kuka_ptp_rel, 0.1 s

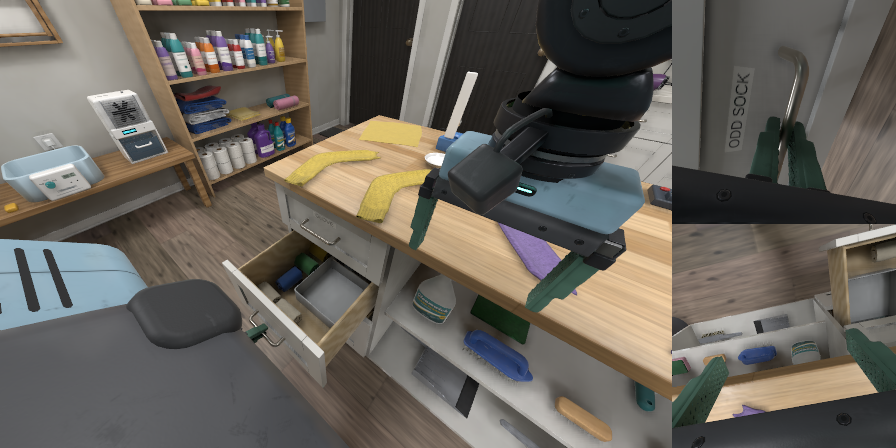R joints 148 6 -84 92 113 -97 88, 430 45 982, 0 0 -100, 0 100 0, 110. L joints -8 2 25 110 81 -24 17, 307 398 516, 87 0 -49, -49 0 -87, 10. Torso joints 273. Base. Head 40 42. Camera 218 54 1180, 57 48 -67, 64 -77 0

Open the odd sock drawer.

L: PTP_REL {A1 -1.19, A2 -0.37, A3 0.55, A4 0.00, A5 3.12, A6 -0.36, A7 -3.03}
L: GRIP(0.5)
